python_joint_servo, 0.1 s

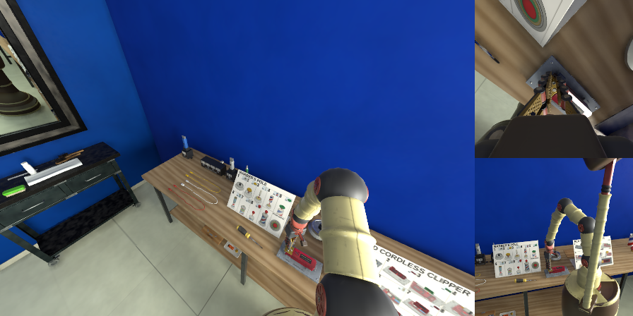R joints 24 18 45 96 0 22 -28, 468 -195 67, -1 0 -100, 7 -100 0, 8. Torso joints 306. Base. Camera 64 175 1013, 80 -13 -59, -16 -99 0
arm.servo_j([0.421, 0.316, 0.777, 1.675, 0.003, 0.376, -0.494])
arm.gripper.move(0.008)
torso.move(0.306)
base.move(0.000, 0.000, 0.000)

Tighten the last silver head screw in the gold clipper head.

arm.servo_j([0.430, 0.319, 0.778, 1.674, 0.009, 0.374, -0.073])
arm.gripper.move(0.000)
